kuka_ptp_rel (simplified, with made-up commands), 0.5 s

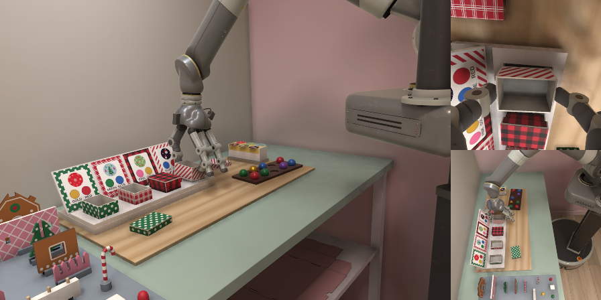R joints -48 50 -11 88 8 46 163, 529 430 83, 1 11 -99, -85 -52 -6, 72, tips 0 -49 176, 30 108 169, 0 46 178, -30 109 169. Torso joints 793. Base. Camera -497 637 371, 93 -29 -24, -31 -95 -5

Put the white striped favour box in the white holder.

PTP_REL {A1 -4.12, A2 2.47, A3 -5.14, A4 -2.40, A5 1.27, A6 3.80, A7 -1.22}
GRIP(57.0)
